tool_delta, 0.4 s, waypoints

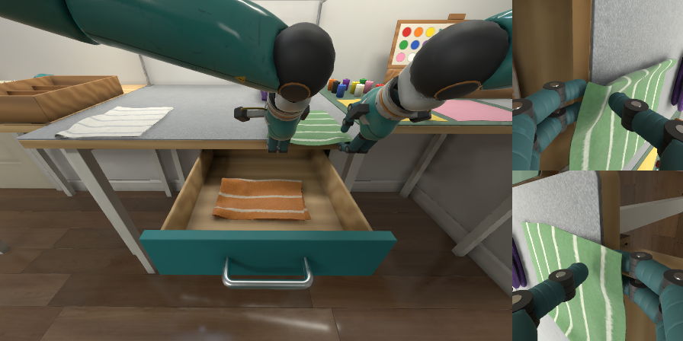R 211 179 400, -1 69 73, -1 73 -69, 17, tips 0 -17 145, 12 17 146, -12 17 146. L 45 179 402, -1 67 74, 1 -74 68, 18, tips 0 19 145, 12 -17 147, -12 -17 147. Base. Head 0 35. Camera 976, 0 57 82, 100 0 0

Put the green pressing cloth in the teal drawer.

R500504499501500500486t500508500i500492500m500492500 L500496498499500500482t500493500i500509500m500508500
